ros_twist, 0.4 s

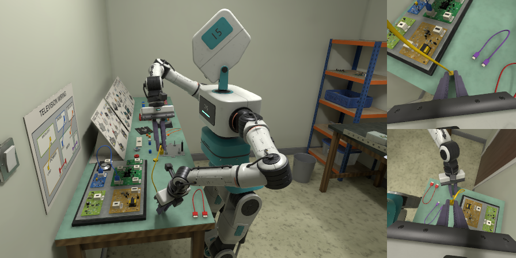R 394 153 1118, -1 40 -92, 100 2 0, 13. L 411 226 877, 21 -49 -85, -92 -39 0, 17. Base. Camera 565 1054 1565, -30 -88 -37, -95 31 2

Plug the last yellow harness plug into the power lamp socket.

right_twist: {linear: {x: 0.037, y: -0.009, z: -0.008}, angular: {x: 0.00, y: 0.00, z: -0.02}}
right_gripper: {position: 0.000}
left_twist: {linear: {x: 0.003, y: -0.001, z: 0.030}, angular: {x: 0.00, y: 0.00, z: -0.04}}
left_gripper: {position: 0.000}
cmd_vel: {linear: {x: 0.000, y: 0.000}, angular: {z: 0.000}}
